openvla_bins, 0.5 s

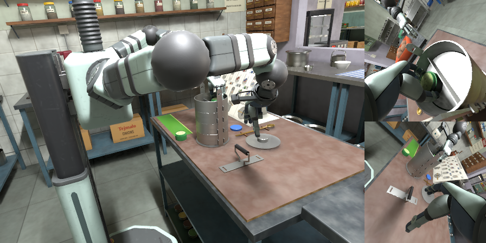R 211 16 692, 10 92 38, 0 -38 92, 81, tips 13 -10 103, 20 89 104, 5 90 105, -8 34 55. L 150 -93 991, 16 91 38, -45 -28 85, 33, tips 13 -10 104, 13 -72 105, 5 -38 53, -8 -36 47. Base. Camera 1268, -9 -92 -37

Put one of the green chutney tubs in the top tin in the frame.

128 128 128 128 128 128 255 128 128 128 128 128 128 128 128 128 128 128 128 127 117 124 128 128 128 112 128 130 128 128 126 128 128 128 128 128 128 128 128 128 128
